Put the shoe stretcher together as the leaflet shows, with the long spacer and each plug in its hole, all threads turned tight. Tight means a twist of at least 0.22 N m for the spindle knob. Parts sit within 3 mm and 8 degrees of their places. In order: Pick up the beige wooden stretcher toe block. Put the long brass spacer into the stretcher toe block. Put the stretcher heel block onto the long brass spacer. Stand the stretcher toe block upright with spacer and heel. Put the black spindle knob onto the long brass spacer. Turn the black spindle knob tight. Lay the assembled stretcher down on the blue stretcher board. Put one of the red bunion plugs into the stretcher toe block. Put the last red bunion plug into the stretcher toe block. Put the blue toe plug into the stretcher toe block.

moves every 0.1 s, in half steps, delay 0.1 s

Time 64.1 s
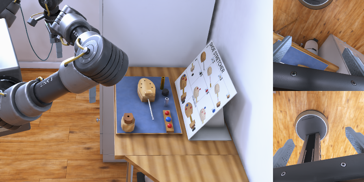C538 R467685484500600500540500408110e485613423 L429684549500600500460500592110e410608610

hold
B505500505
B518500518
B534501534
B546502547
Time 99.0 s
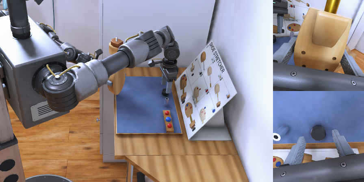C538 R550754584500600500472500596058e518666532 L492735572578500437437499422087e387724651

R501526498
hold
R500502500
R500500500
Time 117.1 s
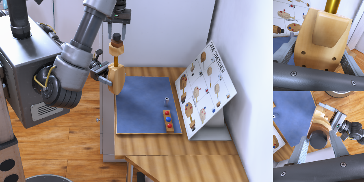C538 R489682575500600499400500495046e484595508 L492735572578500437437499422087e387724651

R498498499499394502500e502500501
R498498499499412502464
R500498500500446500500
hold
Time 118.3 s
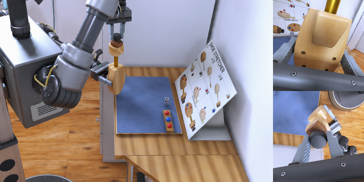C538 R489682575500600499402500478034e489598509 L492735572578500437437499422087e387723651

R498500499501620498500
R498500499499622497500
R498500499498620499500
R498500499498620499500
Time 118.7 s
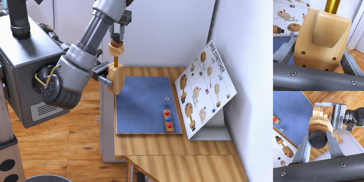C538 R489682575500600499412500548034e493601510 L492735572578500437437499422087e387723651

R498500499498622499500
R498500499499620497500e517516507
R501500498499620497500e503506502
R499500497498620499500e499500502
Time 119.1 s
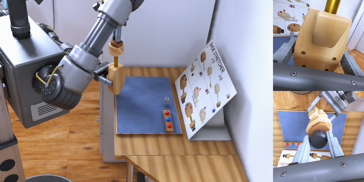C538 R488682575500600499477500597034e498605512 L492735572578500437437499422087e387723651

R499500497500620500500e496498500
R498500499500620500500e499500502
R498500499500620500500e499502502
R498500499498620499500e498500503
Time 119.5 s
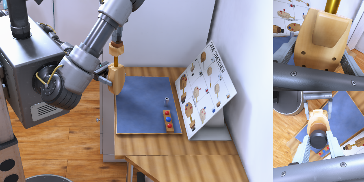C538 R489683575500600500565500576034e498605512 L492735572578500437437498422087e387723651

R498500499500620500500e501500503
R498500499500620500500e498498499
R499500497500608500500
R498500499500588500500e506506501
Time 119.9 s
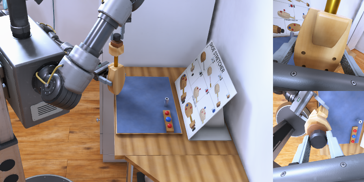C538 R489683575501600499600499504034e498605512 L492735572578500437437499422087e387723651

R498500499499554502500
hold
R498500499
R498500499502500501500
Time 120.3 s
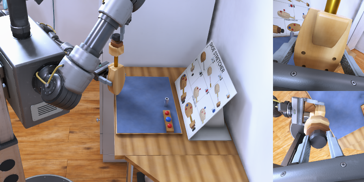C538 R489683575500600499596499472034e498605513 L492735572578500437437499422087e387723651

hold
hold
hold
R500500500502500501512
hold
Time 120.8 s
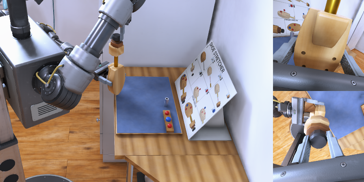C538 R489683575501600499596499472034e498605512 L492735572578500437437499422087e387723651

hold
hold
R498498499
hold
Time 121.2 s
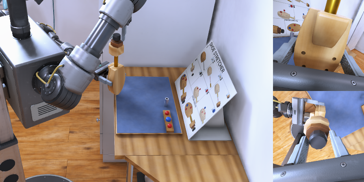C538 R489683575500600500596500472046e499606512 L492735572578500437437499422087e387723651

R498498499500484500500
R498500499500456500500
R498500499500426500500
R498500499499400502500e478482494
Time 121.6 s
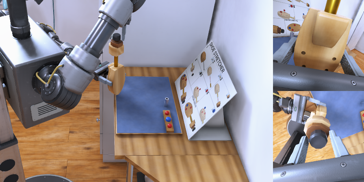C538 R489683575500600500600500499046e498605512 L492735572578500437437499422087e387723651

R498498499499386502500
R498498499500382500500
R498498499500380500500
R498500499500380500500e475480492
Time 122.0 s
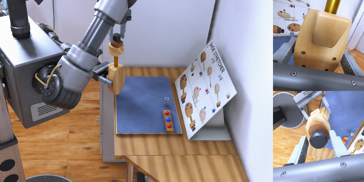C538 R488683575500600499577501564046e494602511 L492735572578500437437499422087e387724651

R501500498500380500500
R499500497499380502500
R498498499501380503500e474482494
R500500500501380503500
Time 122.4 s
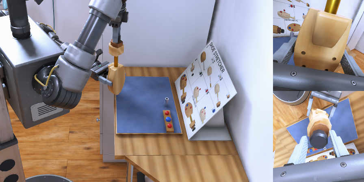C538 R488683575500600499494501600046e488597509 L492735572578500437437499422087e387724651

R501498498502380501500
R499498497502382501500
R498498499500380500500e492494498
R498500499500380500500
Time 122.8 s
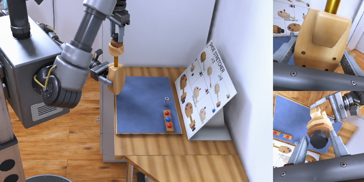C538 R488682575500600499422501562046e484595508 L492735572578500437437499422087e387723651

R500500500500380500500e502502501
R501500498500380500500e504502498
R498500499501378503500
R500498500501380503500e500500500
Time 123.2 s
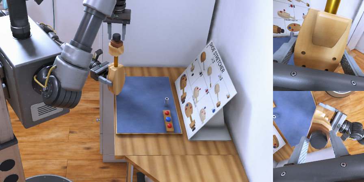C538 R488683575500600499400500495046e484595509 L492735572578500437437499422087e387724651

R498498499500386500500e502500501
R498500499500400500500e506502501
R501500498500428500464
R501500498500464500500
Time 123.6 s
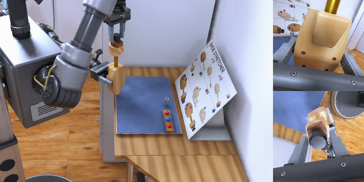C538 R488683575500600499430500429046e484595508 L492735572578500437437499422087e387723651

R498498499500488500500
hold
hold
hold
